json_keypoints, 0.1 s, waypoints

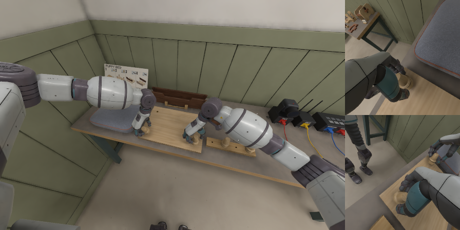R 521 -107 900, 5 -29 -96, -16 94 -30, 47, tips 20 25 153, 34 91 155, 9 95 154. L 575 230 894, 22 -19 -96, 74 -61 29, 48, tips 21 -25 153, 34 -93 155, 9 -93 154. Base. Head 5 47. Camera 131 6 1529, 67 6 -74, 9 -100 0
{"right": {"points": [515.5, -72.2, 1014.5, 526.9, -138.9, 909.8, 516.1, -75.7, 889.9], "thumb": [20.1, 25.1, 153.3], "index": [33.7, 90.6, 154.7], "middle": [8.9, 94.5, 154.1]}, "left": {"points": [549.2, 252.2, 1008.8, 600.3, 209.2, 903.4, 550.4, 250.8, 884.1], "thumb": [21.2, -24.7, 153.3], "index": [34.1, -92.6, 154.6], "middle": [9.0, -93.1, 153.8]}, "base": [0.0, 0.0, 0.000], "head": [0.087, 0.828]}

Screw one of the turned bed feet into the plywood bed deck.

{"right": {"points": [495.1, -83.7, 1014.2, 545.0, -128.1, 909.2, 497.3, -86.4, 889.8], "thumb": [20.7, 24.9, 153.3], "index": [34.1, 90.7, 154.7], "middle": [9.0, 91.5, 154.5]}, "left": {"points": [541.4, 230.8, 1006.4, 607.4, 229.6, 900.9, 543.9, 230.7, 881.9], "thumb": [21.3, -25.2, 153.5], "index": [33.6, -90.9, 154.6], "middle": [9.3, -92.6, 155.1]}, "head": [0.097, 0.828]}
